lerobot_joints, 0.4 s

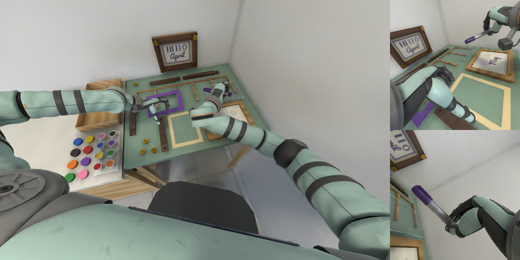R joints 57 13 -62 94 13 -131 116, 551 -27 171, 61 -40 -68, 71 -10 70, 12, tips 12 26 104, 17 50 105, 4 51 105. L joints 54 84 -72 117 87 -22 51, 441 217 108, -15 -54 -83, -98 21 4, 67, tips 13 11 103, 19 -67 88, 4 -71 94. Torso joints 261. Base. Head 10 53. Camera 119 15 571, 50 11 -86, 18 -98 -2
{"right_j1.pos": 56.7, "right_j2.pos": 12.8, "right_j3.pos": -61.8, "right_j4.pos": 93.8, "right_j5.pos": 13.2, "right_j6.pos": -130.6, "right_j7.pos": 115.7, "right_grip.pos": 15, "right_thumb_x.pos": 12.3, "right_thumb_y.pos": 25.7, "right_thumb_z.pos": 104.1, "right_index_x.pos": 17.4, "right_index_y.pos": 50.5, "right_index_z.pos": 105.0, "right_middle_x.pos": 3.7, "right_middle_y.pos": 50.6, "right_middle_z.pos": 105.4, "left_j1.pos": 53.8, "left_j2.pos": 84.3, "left_j3.pos": -71.6, "left_j4.pos": 117.4, "left_j5.pos": 87.0, "left_j6.pos": -22.2, "left_j7.pos": 51.3, "left_grip.pos": 84, "left_thumb_x.pos": 12.7, "left_thumb_y.pos": 10.7, "left_thumb_z.pos": 103.2, "left_index_x.pos": 19.3, "left_index_y.pos": -67.4, "left_index_z.pos": 88.1, "left_middle_x.pos": 4.4, "left_middle_y.pos": -71.1, "left_middle_z.pos": 93.6, "t1.pos": 260.7, "forward.pos": 0.0, "left.pos": 0.0, "turn_left.pos": 0.0, "pan.pos": 10.3, "tilt.pos": 53.4}

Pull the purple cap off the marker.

{"right_j1.pos": 64.7, "right_j2.pos": 14.9, "right_j3.pos": -71.7, "right_j4.pos": 97.4, "right_j5.pos": 12.9, "right_j6.pos": -124.5, "right_j7.pos": 109.1, "right_grip.pos": 0, "right_thumb_x.pos": 13.5, "right_thumb_y.pos": 38.7, "right_thumb_z.pos": 100.2, "right_index_x.pos": 16.8, "right_index_y.pos": 43.1, "right_index_z.pos": 102.9, "right_middle_x.pos": 3.6, "right_middle_y.pos": 44.5, "right_middle_z.pos": 103.0, "left_j1.pos": 51.9, "left_j2.pos": 81.3, "left_j3.pos": -71.5, "left_j4.pos": 114.7, "left_j5.pos": 94.0, "left_j6.pos": -17.2, "left_j7.pos": 47.6, "left_grip.pos": 83, "left_thumb_x.pos": 12.6, "left_thumb_y.pos": 10.5, "left_thumb_z.pos": 103.5, "left_index_x.pos": 19.3, "left_index_y.pos": -67.3, "left_index_z.pos": 88.0, "left_middle_x.pos": 4.4, "left_middle_y.pos": -71.0, "left_middle_z.pos": 93.5, "t1.pos": 260.6, "forward.pos": 0.0, "left.pos": 0.1, "turn_left.pos": 0.0, "pan.pos": 10.3, "tilt.pos": 53.4}
